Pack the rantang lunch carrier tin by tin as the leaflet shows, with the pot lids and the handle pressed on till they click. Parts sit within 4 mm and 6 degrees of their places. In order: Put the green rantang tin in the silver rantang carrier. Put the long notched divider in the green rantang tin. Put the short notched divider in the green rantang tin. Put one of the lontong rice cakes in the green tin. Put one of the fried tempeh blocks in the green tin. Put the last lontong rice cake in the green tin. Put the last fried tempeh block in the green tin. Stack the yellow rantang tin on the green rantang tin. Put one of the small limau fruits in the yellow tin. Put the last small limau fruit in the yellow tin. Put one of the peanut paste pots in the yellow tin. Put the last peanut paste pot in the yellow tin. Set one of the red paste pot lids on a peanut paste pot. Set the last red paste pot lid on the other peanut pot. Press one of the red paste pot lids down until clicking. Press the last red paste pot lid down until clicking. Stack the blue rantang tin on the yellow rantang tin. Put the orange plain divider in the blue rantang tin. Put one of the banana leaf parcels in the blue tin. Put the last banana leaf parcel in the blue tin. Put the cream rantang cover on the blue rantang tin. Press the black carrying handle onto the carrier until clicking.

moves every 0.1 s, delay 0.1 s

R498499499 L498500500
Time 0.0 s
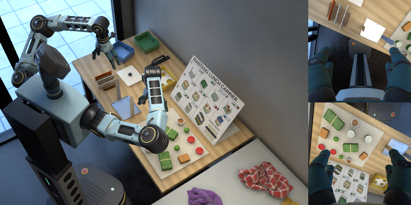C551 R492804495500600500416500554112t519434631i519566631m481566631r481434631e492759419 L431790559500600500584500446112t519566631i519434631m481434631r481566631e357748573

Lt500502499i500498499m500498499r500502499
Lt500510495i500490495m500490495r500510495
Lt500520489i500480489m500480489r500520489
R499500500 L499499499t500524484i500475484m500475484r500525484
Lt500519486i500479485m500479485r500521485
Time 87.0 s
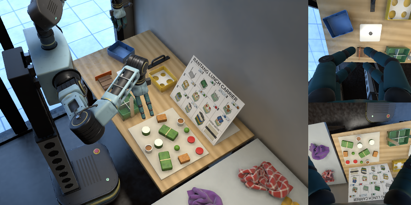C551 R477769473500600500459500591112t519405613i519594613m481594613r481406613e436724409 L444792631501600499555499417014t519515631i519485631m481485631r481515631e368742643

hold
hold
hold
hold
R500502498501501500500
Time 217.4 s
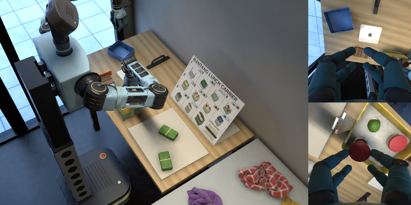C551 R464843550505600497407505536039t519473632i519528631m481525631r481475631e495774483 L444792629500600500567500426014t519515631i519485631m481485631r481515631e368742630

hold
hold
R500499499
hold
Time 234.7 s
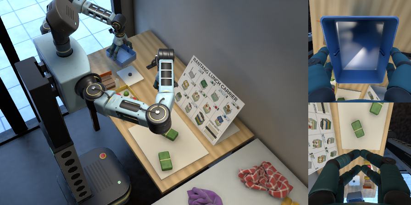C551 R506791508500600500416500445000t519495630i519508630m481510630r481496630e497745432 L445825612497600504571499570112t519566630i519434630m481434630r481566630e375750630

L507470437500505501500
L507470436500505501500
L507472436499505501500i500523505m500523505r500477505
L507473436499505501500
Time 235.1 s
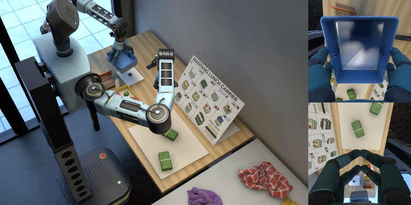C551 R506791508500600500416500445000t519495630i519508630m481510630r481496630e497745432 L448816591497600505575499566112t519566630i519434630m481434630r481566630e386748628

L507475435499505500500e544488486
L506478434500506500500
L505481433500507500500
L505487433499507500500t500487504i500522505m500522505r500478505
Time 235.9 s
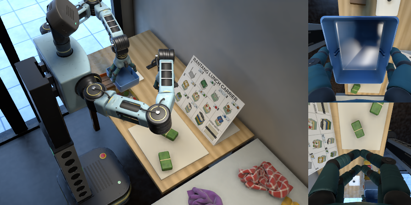C551 R506791508500600500416500445000t519495630i519508630m481510630r481496630e497745432 L452810549496600506583500556112t519566630i519434630m481434630r481566630e417745612

L499518491t500485505i500524506m500525506r500476506
hold
Ri500497499 L498501500
Lt500481505i500530506m500530506r500470506
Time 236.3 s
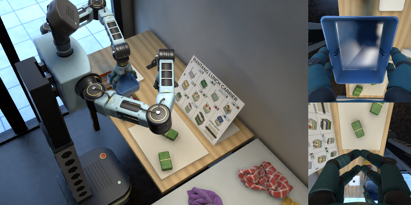C551 R506791508500600500416500445000t519495630i519508630m481510630r481496630e497745432 L452814547496600507584500555112t519566631i519434630m481434630r481566630e419747610

Lt500476504i500538505m500538505r500462505
Lt500473505i500542505m500542505r500458505
Lm500543504
L498499501t500476505i500540505m500540505r500461505
Lt500478504i500537505m500537505r500464505
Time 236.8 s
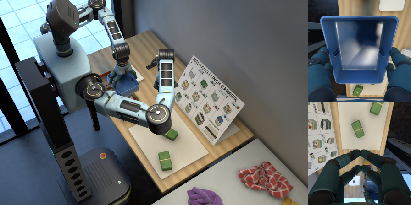C551 R506791508500600500416500445000t519495630i519508630m481510630r481496630e497745432 L452814547496600507584500555112t519565631i519434630m481434630r481566631e419747610

Lt500479504i500535505m500535505r500466505
Lt500480504i500534505m500534505r500468505
Lt500481505i500532506m500532506r500470506
Lt500483504i500528505m500529505r500473505
Lt500485504i500525505m500525505r500476505
L498501500t500485504r500476505
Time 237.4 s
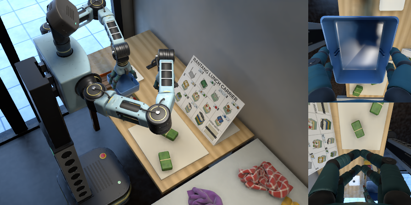C551 R506791508500600500416500445000t519495630i519508630m481510630r481496630e497745432 L452814547496600507584500555112t519566630i519434630m481434630r481566630e419747610

L498503500i500524505m500524505r500477505
L498505500t500486504
L499505500i500523505m500523505r500478505
L499505500
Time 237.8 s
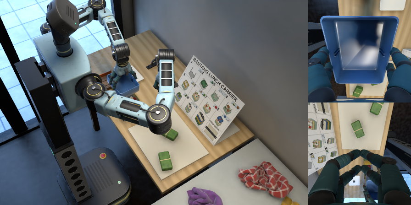C551 R506791508500600500416500445000t519495630i519508630m481510630r481496630e497745432 L452816547496600506584500555112t519566630i519434630m481434630r481566630e419748610

L500505499
Ri500496498 L500505499
L500505498
Ri500496499 L499505499499500499500
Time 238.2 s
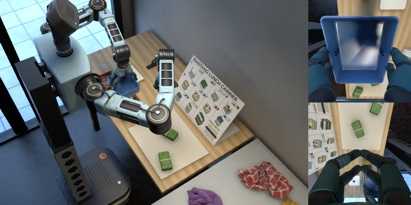C551 R506791508500600500416500445000t519495630i519508630m481510630r481496630e497745432 L453818547496600507584500555112t519566630i519434630m481434630r481566630e420749609

L499504499498500499500
L498504500497500498500
L498504501496500498500
L497504502496500497500
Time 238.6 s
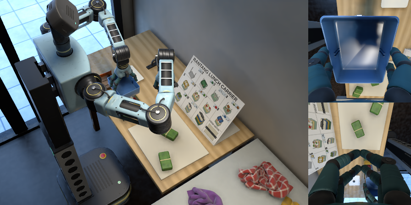C551 R506791508500600500416500445000t519495630i519508631m481510630r481496630e497745432 L452820547497600504584500555112t519566630i519433630m481434630r481566630e419750611

L497504502496500497500
hold
L498501501
hold
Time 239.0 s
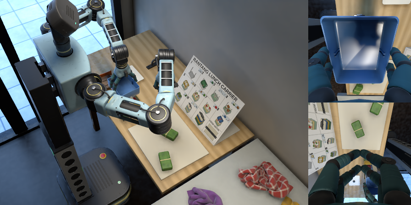C551 R506791508500600500416500445000t519495630i519508631m481510630r481496630e497745432 L452821547500600500584500555112t519566630i519434630m481434630r481566630e416751613

hold
L499510500
L499521501
L499530501500500498500
L499531501500500497500e500511499
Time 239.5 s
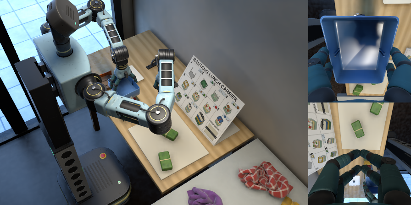C551 R506791508500600500416500445000t519495630i519508631m481510630r481496630e497745432 L452826547500600500584500555112t519566630i519434630m481434630r481566630e416754612

L498526500500500495500
L498520500500500495500
L498513500500500496500m500522505r500479505
L498509500
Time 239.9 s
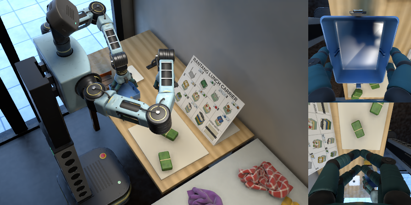C551 R506791508500600500416500445000t519495630i519508631m481510630r481496630e497745432 L452835548505600500584496555112t519566630i519433630m481434630r481566630e416757612

L498505500501500500500
L497503499502500501500
L495501498
L494500497502500501500
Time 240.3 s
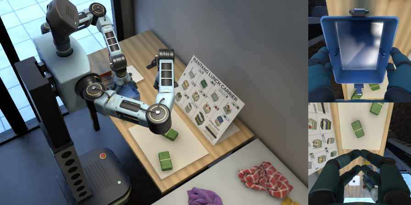C551 R506791508500600500416500445000t519495630i519508631m481510630r481496630e497745432 L452837548505600502584495555112t519566630i519434630m481434630r481566630e417758611

L496500497501500501500
L498501499500500502500
L501501501498500503500
L502502502497500504500
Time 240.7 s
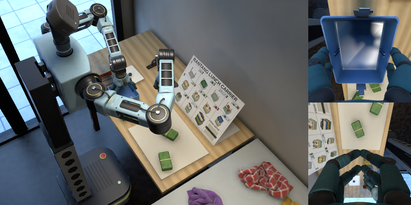C551 R506791508500600500416500445000t519495630i519508631m481510630r481496630e497745432 L451837547503600502584496555112t519566630i519434630m481434630r481566630e417759611

L502501502
L501500501
L501500500
L500501500
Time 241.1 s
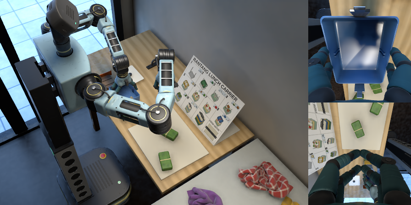C551 R506791508500600500416500445000t519495630i519508631m481510630r481496630e497745432 L452838547500600500584500555112t519566630i519433630m481434630r481566630e417759611

Ri500497498
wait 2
Ri500497499 L499501500t500493502i500511503m500511503r500490503
Lt500501500i500501500m500501500r500501500
Lt500502500i500498500m500498500r500502500
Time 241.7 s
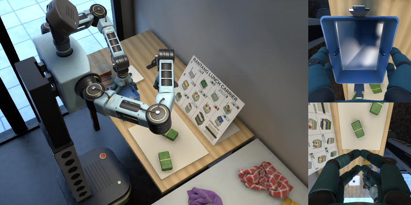C551 R506791508500600500416500445000t519495630i519508630m481510630r481496630e497745432 L452838547500600500584500555112t519568629i519432629m481432629r481569630e417759611

Lt500504499i500496499m500496499r500504499
Lt500509495i500491495m500491495r500509494
Lm500492495r500508495
Lt500505497i500495497m500495497r500505497
Li500499499m500499499r500501499
